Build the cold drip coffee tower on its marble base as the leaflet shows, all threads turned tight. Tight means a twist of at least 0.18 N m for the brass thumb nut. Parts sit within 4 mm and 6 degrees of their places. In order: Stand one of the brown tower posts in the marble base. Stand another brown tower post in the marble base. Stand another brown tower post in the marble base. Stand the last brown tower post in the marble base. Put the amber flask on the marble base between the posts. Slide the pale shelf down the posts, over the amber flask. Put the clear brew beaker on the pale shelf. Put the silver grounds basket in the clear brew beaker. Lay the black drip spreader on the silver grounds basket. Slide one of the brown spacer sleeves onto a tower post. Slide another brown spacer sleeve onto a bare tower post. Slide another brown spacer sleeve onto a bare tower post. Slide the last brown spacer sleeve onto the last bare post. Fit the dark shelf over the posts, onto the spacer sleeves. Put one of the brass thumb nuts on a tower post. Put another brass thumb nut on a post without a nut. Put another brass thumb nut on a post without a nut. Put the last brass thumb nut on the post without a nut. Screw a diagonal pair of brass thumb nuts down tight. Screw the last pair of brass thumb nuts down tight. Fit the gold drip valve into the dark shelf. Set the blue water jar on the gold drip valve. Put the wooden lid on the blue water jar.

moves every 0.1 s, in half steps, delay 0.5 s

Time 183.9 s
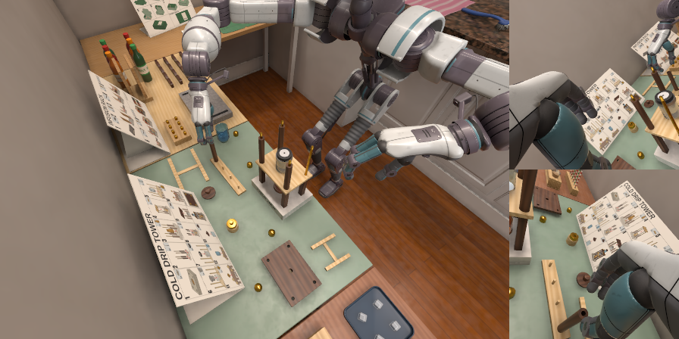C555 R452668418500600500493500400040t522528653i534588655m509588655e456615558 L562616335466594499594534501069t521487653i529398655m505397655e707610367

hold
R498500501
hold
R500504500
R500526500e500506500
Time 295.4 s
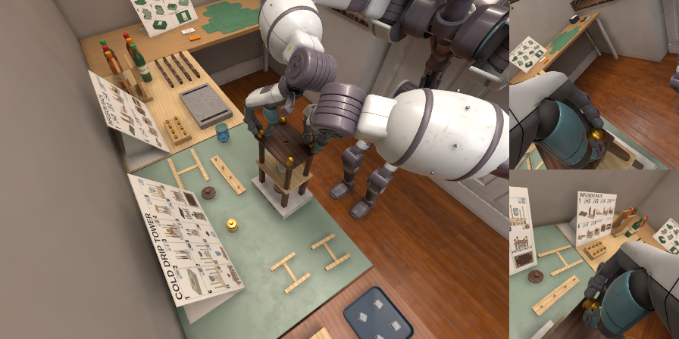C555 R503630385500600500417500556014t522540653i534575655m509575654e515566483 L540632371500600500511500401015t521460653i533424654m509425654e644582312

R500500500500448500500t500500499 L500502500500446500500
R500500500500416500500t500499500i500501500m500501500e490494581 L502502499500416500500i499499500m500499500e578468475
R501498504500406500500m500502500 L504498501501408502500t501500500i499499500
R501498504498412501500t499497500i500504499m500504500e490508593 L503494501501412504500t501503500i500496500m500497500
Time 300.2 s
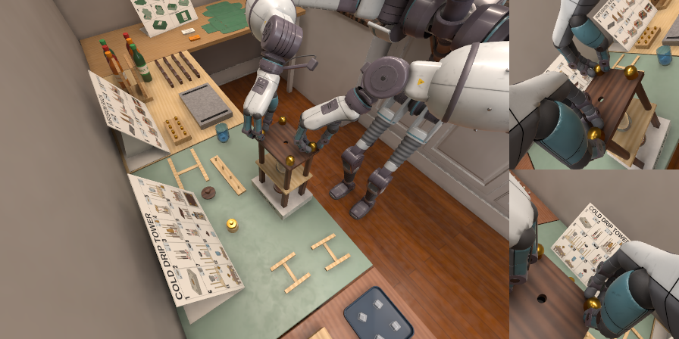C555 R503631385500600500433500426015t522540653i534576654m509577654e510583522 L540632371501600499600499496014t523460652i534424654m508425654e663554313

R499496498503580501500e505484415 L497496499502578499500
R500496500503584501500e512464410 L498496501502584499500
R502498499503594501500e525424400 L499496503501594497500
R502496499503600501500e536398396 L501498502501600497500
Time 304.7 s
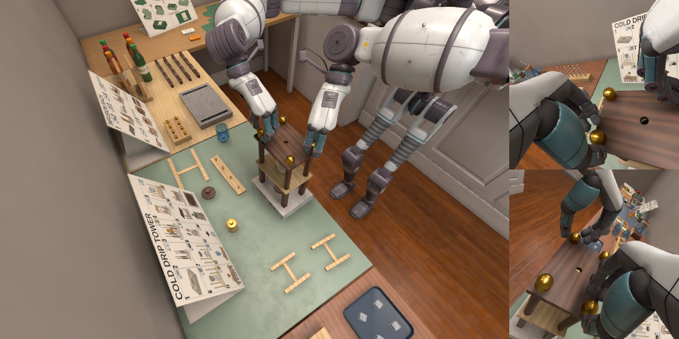C555 R503630385499600499563500423031t521532653i534584654m509584654e509590511 L540631371499600502519498598032t521468653i533416654m509415654e633548328

R503500501503506501500m500499500e500492500 L503502501499506498500t501495499i500502499m500502499
R501502504503530501500t501511497i499497498m500497498e496494533 L501502504499530498500t502483495i499508498m500507497
R499502503503570501500t502524494i498493497m499492496 L500502500499570498500t503472490i498512496m499511494e535486478
R499504503500602500500t502525493i498491497m499490496 L500502500500602500500t503470489i498514495m499513494
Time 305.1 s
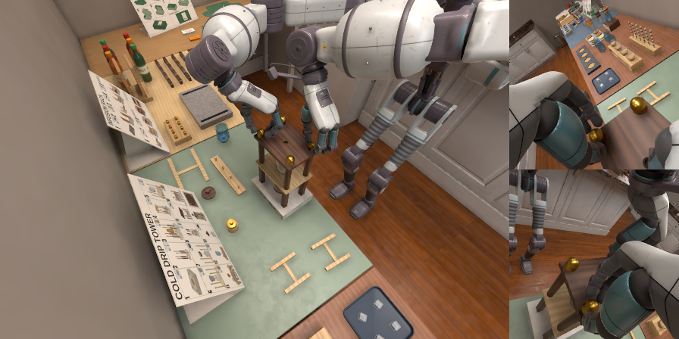C555 R503630385501600498599499486022t522537653i534579654m509579654e510593488 L540632371499600501447499585022t521463653i534421654m509421654e619543341

R501500502498614501500t503524492i498488496m499489495e492496628 L502500499501614502500t503471489i497516495m499514494e579488446
R503502501496612499500t503525491i498486495m499486494 L504500499501612502500
R502502499496604499500t504527490i497486495e504476606 L504500499501604502500t502472489e590508438
R499502498496596499500t504528490i497485495m499485494 L501502497501596502500t502472490
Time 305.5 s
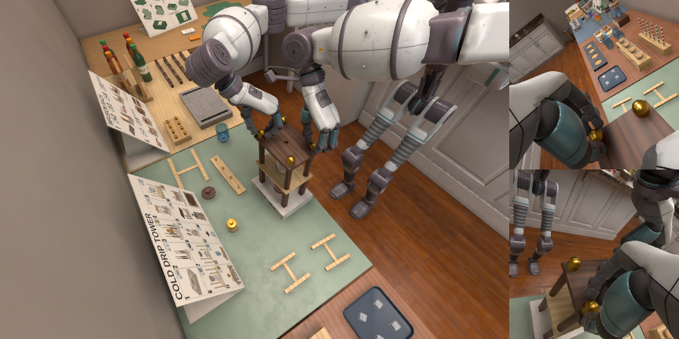C555 R503630385500600499599500484019t522536652i534575654m509576654e510591488 L540632371500600501450500586017t522462653i534424654m509424654e619543341

R500502500496588499500 L499502498501588502500t502474490i498515494m500511495e585520444
R500502500496580499500 L499502498501582502500t501476491i498514495m500510496
R502502499498578501500e509460535 L500500500503580501500t501478492i498513495
R500502500498578501500t504525491i498487495m500488495 L501502497503578501500t501479493i498512496m500509497e575538453
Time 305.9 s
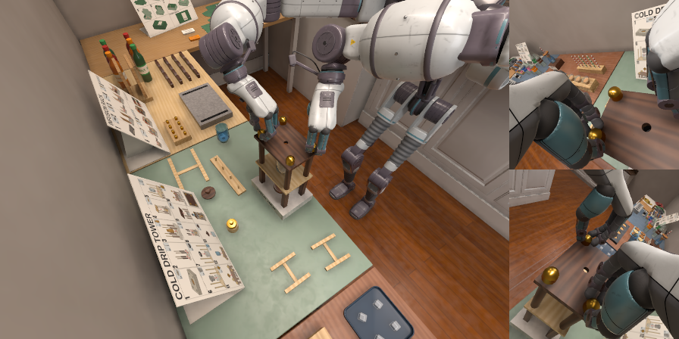C555 R503631385499600502563502422014t521541652i534575654m509576653e509590510 L540632371501600500520499598014t522459652i533424654m508425653e632541332

R502502499498578501500t503523492i498488496m500489495e505470503 L501502496503578501500i498511496
R500502500498576501500t503521493i498489496m500490496 L501500496503576501500t501480493
R499502498499574503500t503520493i498490496 L497502499503574501500m500508497
R499502498501570502500t503520494 L497502499503570501500t500481494e535536477
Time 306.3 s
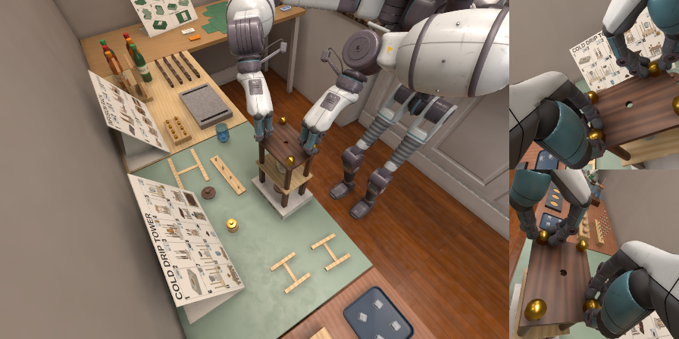C555 R503630385500600501506501400013t521541652i533575654m508575654e510583523 L540632371501600499573500568014t522460652i534424654m508426653e648545322

R501502497501568502500t503519494m500491496 L499500498504570501500
R500502500503568501500 L499500498504568501500t500480493m500508496
R499502498503570501500e500476439 L497502497503568501500
R499502498503570501500t503521493m500490496 L497502497503568501500e490570482
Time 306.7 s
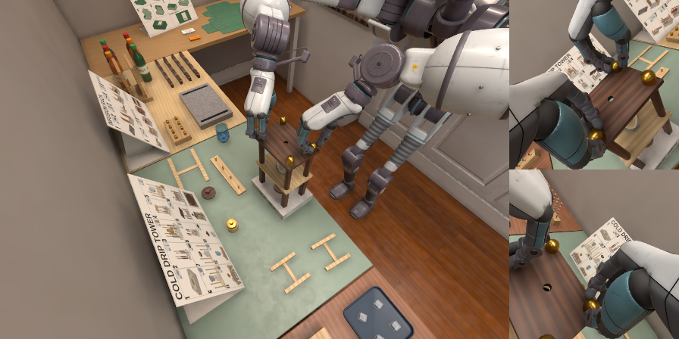C555 R503630385501600500454500411014t521541652i533575654m508575654e511577525 L540632371501600499598499522014t522460652i534424654m508425654e660551315

R499502498501570502500 L497500499502570499500t501478492i498512496m500509496
R499502498503576501500e504486419 L499500498502576499500t501477492
R501502497502580499500 L498502501502580499500m500510496
R501504497502588499500e513478402 L498502501501588497500
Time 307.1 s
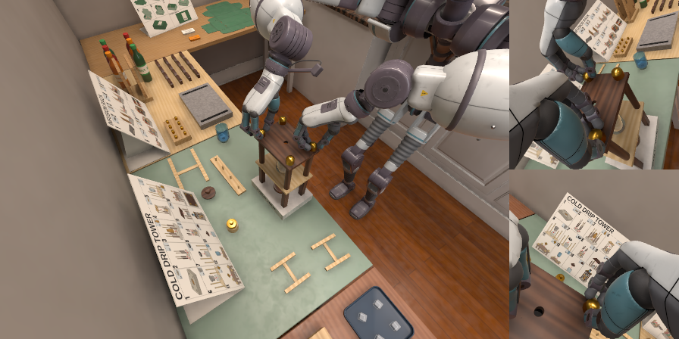C555 R503631385500600500418500442014t521540653i533575654m508575654e511573517 L540632371500600499596499474015t522460653i534424654m508425654e665559311

R502504499502598499500e528442395 L498502501501598497500e451532511
R502502499504592501500e538422402 L498500501501592497500e416532526
R500502500504556501500e528446437 L498500501501556497500
hold
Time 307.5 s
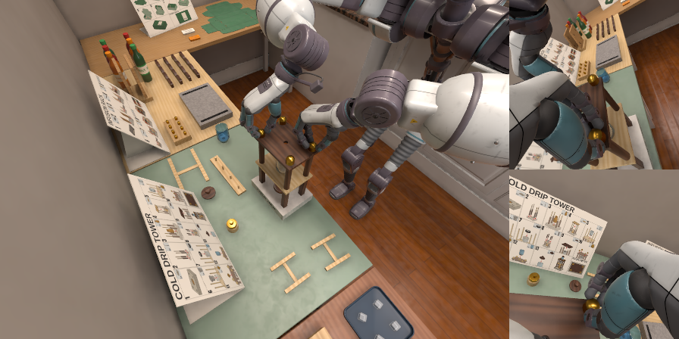C555 R503631385500600499401500488014t521540652i533575654m508575654e512570504 L540632371499600499573500432014t521460652i534424654m508425654e661572308

hold
hold
hold
Rt502517495i499492498m500492497 Lt500478493m500509496
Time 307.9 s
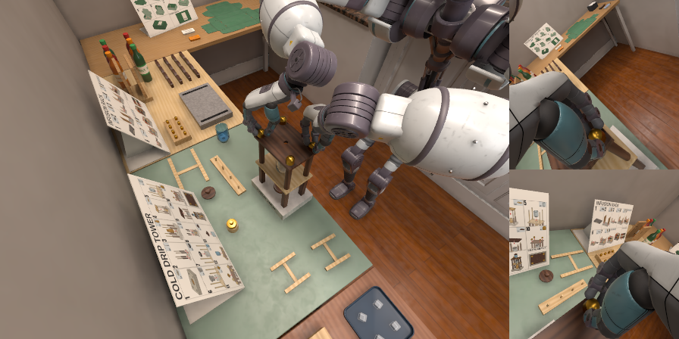C555 R503631385500600499412501548014t521540652i533575654m508575654e516561486 L540632370498600500520501402014t521460652i534424654m508425654e648580311

L499502498
Rt502519494i498491497m500490496 L497504499
Rt503521492i498490496m500489495
Rt502520493m500490495 Lt501479493
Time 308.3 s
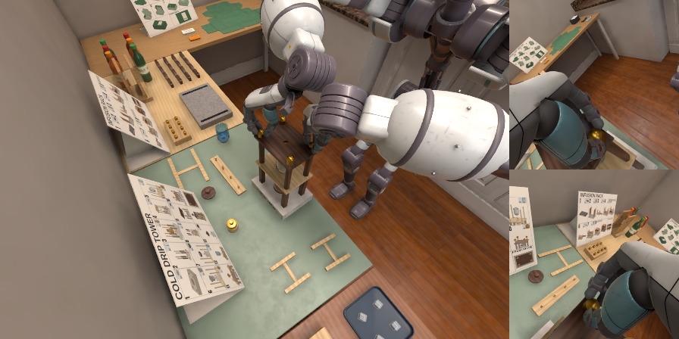C555 R503631385500600500417500555014t521540652i533575654m508575654e518558483 L540632371499600501511501401014t521460652i534424654m508425654e645582312

Ri498491497
Rt502521493i498490497 L499504498500502500500
Rt502522493m499489496 Lt500481494i498510497m500508497
Rt501511497i499495498m500495498 L500504500500498500500t500491498i499505499m500504499
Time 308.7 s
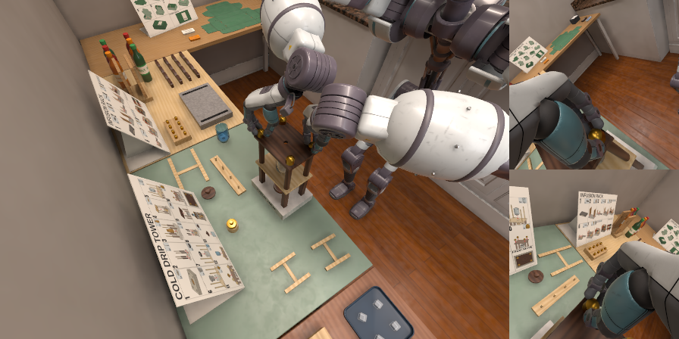C555 R503631385500600500417500555014t521540653i534575654m509575654e518558482 L540632371500600501511501401014t521460653i534425654m508425654e645582312

R500500500500496500500t500499500i500500499m501500500e505484503 L500504500500494500500t500501500i500501500m500501500
R500500500500468500500i500501500m500501500e508464525 L499502498499468498500i500499500m500499500
R499500498500428500500t500499500e502464565 L499502498499430498500
R501498502500406500500i500501500m500501500e486498595 L502502499500406500500t500500499i500499500m500499500
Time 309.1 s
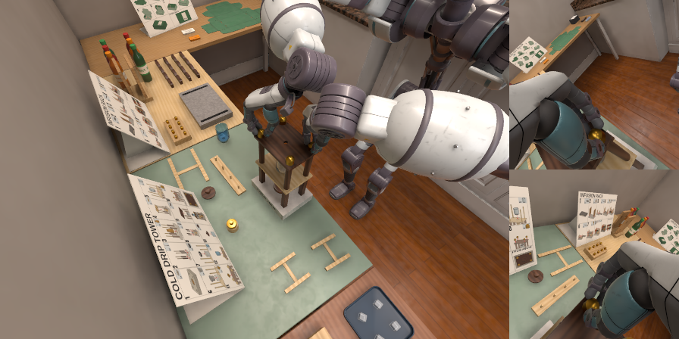C555 R503631385500600500417500555014t521541652i534575654m509575654e518558482 L540632370499600501510501401014t521460653i534425654m508425654e644582312

R501498504498408501500t500499500i500501500m500502500 L503500503501406502500t501501500i500498500m500499500
R499498503497414499500t499495500i500505500m500507500 L501496502501414504500t501504500i500495500m500494500e566442490
R496502501497420499500t500494500i500507500m500508500 L498498501501422504500t501506500i500493499m500492499
R498502501497426499500i500505500m500506500e490528581 L499500498501428504500i500495500m501493500
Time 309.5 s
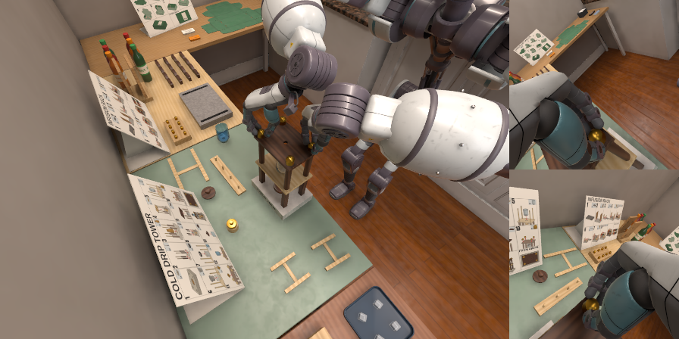C555 R503631385500600501410500543017t522538653i534576654m509576654e519555484 L539632370501600500524500403018t520462653i534423655m508424654e646581311

R500500500497430499500 L501500502501430502500t500503500m501497500
R500500500497430499500i500501501e496524566 L503498501501430502500
R499500503497432499500 L501498502499432503500
R497498503497432499500 L501498502499432503500e490480509
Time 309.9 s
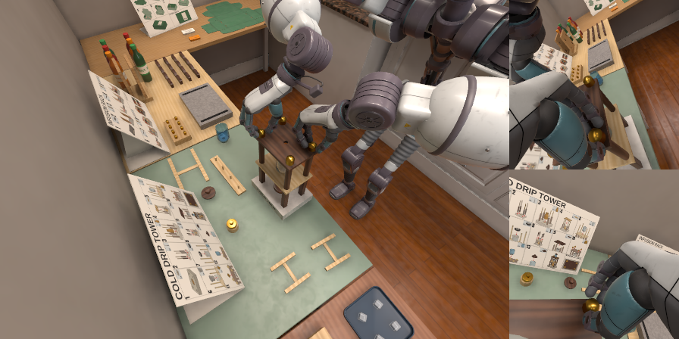C555 R503630385500600502402500483024t521535653i534580654m509580654e516556501 L540632370501600500577499436024t521465653i534420655m508420654e660572308

R498500501497432499500 L499500503498432501500e478506503
R497500499497430499500 L500502500500428500500
R497500499497428499500 L497500499498428501500
R496498501497426497500e494538514 L498498501498426501500
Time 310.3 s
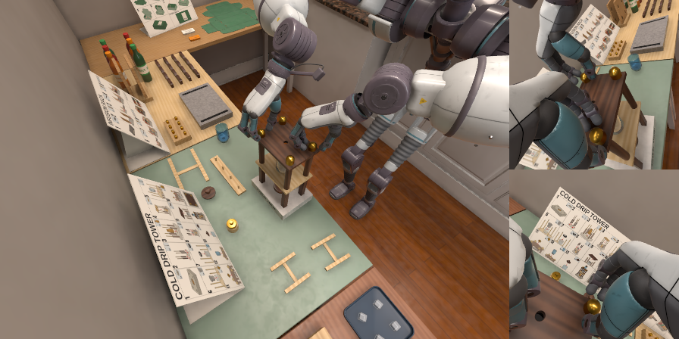C555 R503631385499600502421500438032t521532653i534584654m509585654e514561515 L540632370501600501598499479033t521469653i534416655m509415654e665560310

R496500501499426496500e489560504 L499498503498426501500
R498500501499424498500e483584486 L499500503497424499500
R497504499499422498500 L498502501497422499500
R497504499499418498500 L498502501497418499500e418470551
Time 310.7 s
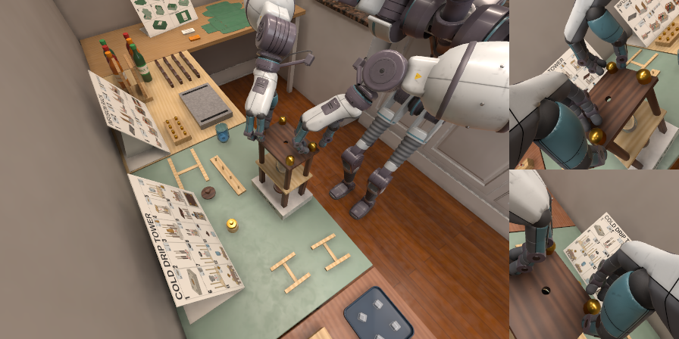C555 R503630385499600501458500409032t521532653i534584655m509585654e513566523 L540632370501600501596499526033t521469653i534416655m509415654e661558312

R497500499499412498500 L500500500497412499500
R500498500501406497500 L500500500499406498500e412480559
R499500498501396497500 L501502502499396496500e410480566
R501500496502388499500t500501501i500497500m500499501 L500502500499388496500t500498500i500502500m500501500e414454586
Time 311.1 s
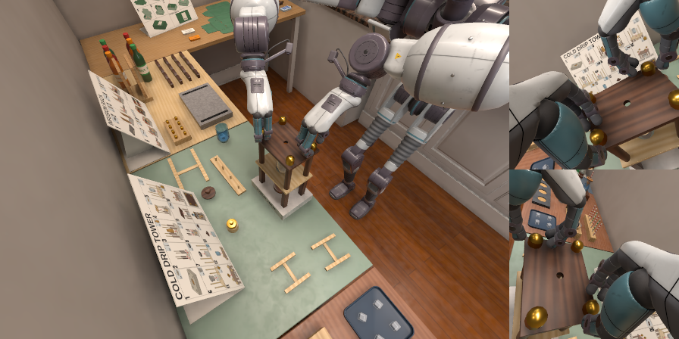C555 R503630385499600500509500400032t521532653i534584655m509585654e511577524 L540632371500600501571499570033t521469653i534416655m509415654e650553317

R501504497502384499500t500504501i500494500m500496501 L498504501499384496500t500495500i500505500m500505500e418450593
R499502498504394499500t500508500m500492500 L498498501497394497500t500492500i500505500m500508500e434486563
R501500497504434499500t500506500i500494500m500494500 L501498502497434497500t500491500i500505500m500506500
R503502497504478501500t500505500i500495500m500494500 L502502499499478498500t500497500i500505500m500504500
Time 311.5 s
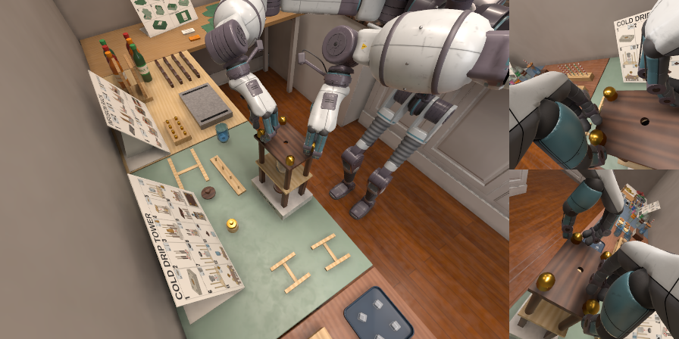C555 R503630386499600499565500424032t521532653i534584655m509585654e509588513 L540632370499600502517498598033t521469653i534416655m509415654e635549327

R502500499503502501500t500501500i500499500m500500499 L502500499500504500500t500502500i500501500m499500500
R501498504503518501500t501513496i499494498m500494497 L501500504500518500500t501490497i499505498m500506498
R499500503503554501500t502525491i498490496m500490495 L501500502499554498500t503477492i498510496m499510495
R499500503500592500500t503526491i498488496m499489496e488498602 L499500498500590500500t502479493m500509496e550486467
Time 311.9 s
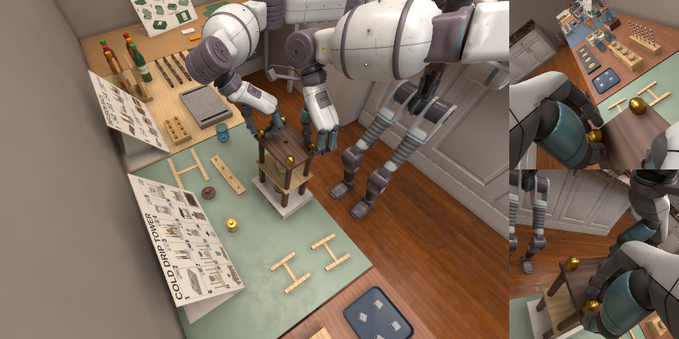C555 R503631385501600498599499488021t521537653i534579655m509579655e510590490 L539632371500600501446499584022t521463653i534420655m509421654e620542341

R501498502498612501500t503525491i498487495m499487495 L502500499500612500500t502480493i498510497m499510496
R503498503497614499500t503525491e498482626 L504498501501614502500t502478492i498511496m500511496e585492444
R503498501496606499500 L504498501501606502500t502475491i498513496m500512495
R500498500496596499500i497488496 L501498497501596504500t502473490i498514495m500513494e589508443
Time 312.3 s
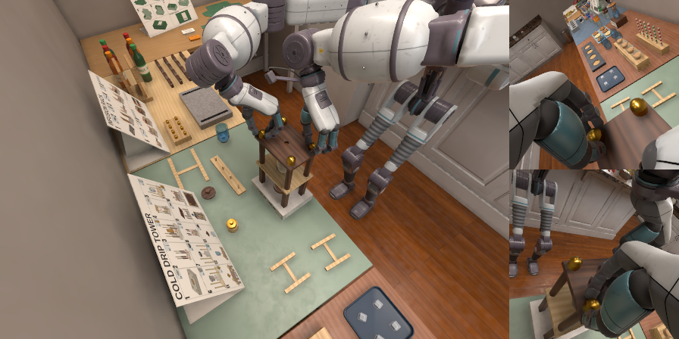C555 R503631385500600500599500483017t521539653i534576655m509577654e511590487 L540632371500600501450500587018t522461653i534423654m509423654e618544341

R501500497496586499500t503524492m500488496e510460572 L499498498501588504500
R502498499496580501500 L499498498501582502500
R502498499498576501500t503523492i498489497m499489496 L502498499501576502500
R501500502498576501500t503521493i498490497m499490496 L501498497503574501500e573534454
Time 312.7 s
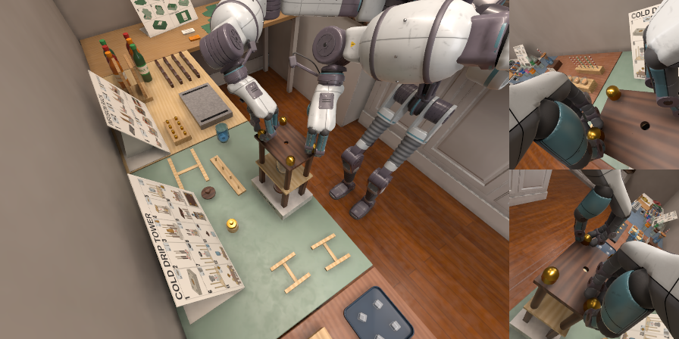C555 R503631385500600502561501421015t521540653i534575654m509576654e509588508 L540632371502600500522500598015t522459652i534424654m509423654e630542333

R500500500498576501500t503520493 L499498498503574503500
R500500500499576503500t503519494i498491497m500491496e504474499 L499498498503576503500e561534466
R501500497499574503500t503517495m500492497 L500498500503574501500
R501500497499572503500i499492497 L499498498503572501500
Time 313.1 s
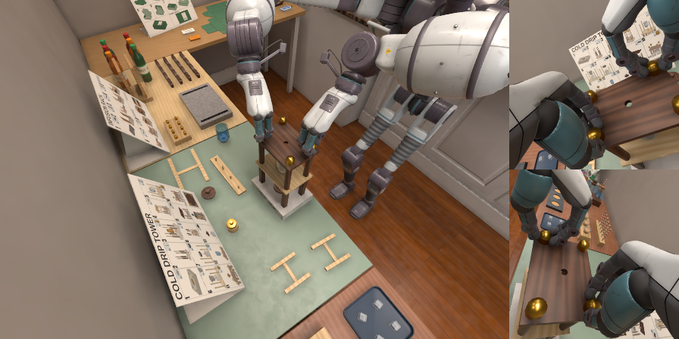C555 R503631385500600501507501400015t521540653i534575654m509576654e510581522 L540633371502600499573500568015t522459652i534424654m509424653e646544323

R500500500501570502500 L497498499503570501500
R500500500501568502500e500472454 L499498496503568501500e521540481
R499500498501568502500 L497498499504568501500
R499500498501568502500 L497498499504568501500e500584475
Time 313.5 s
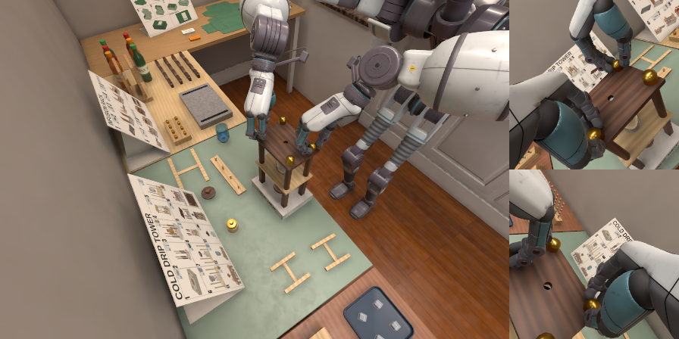C555 R503631385500600500456500410015t521540653i534575655m508576654e512574525 L540633371501600499597499524015t522459652i534424654m509424653e658551315

R499500498502568499500 L497498499503568501500e488600476
R499500498502572499500e506474425 L499498498502572499500
R500500500503578501500 L499498498502576499500
R500498500503582501500 L498496501502582499500
